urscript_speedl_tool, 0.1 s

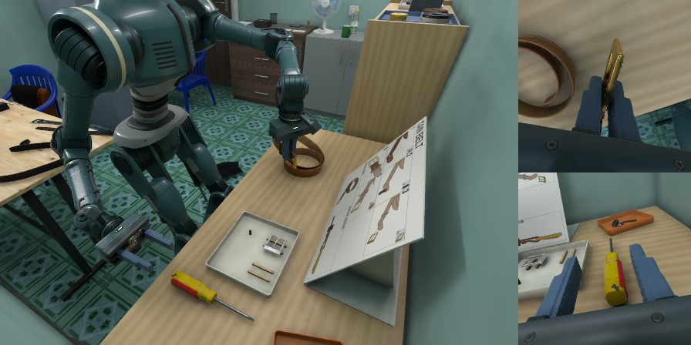R -220 485 320, 89 1 -45, -45 -1 -89, 50. L 85 447 637, 1 100 2, -91 1 -42, 8. Base. Camera 568, 0 63 78, 100 1 0

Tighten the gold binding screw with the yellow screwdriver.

speedl(in_tool([-0.060, -0.004, 0.006, 0.00, 0.00, 0.00]), a=5) # right
rq_move(139) # right
speedl(in_tool([0.000, 0.000, 0.000, 0.00, 0.00, 0.00]), a=5) # left
rq_move(254) # left
set_base([0.000, 0.000, 0.00])
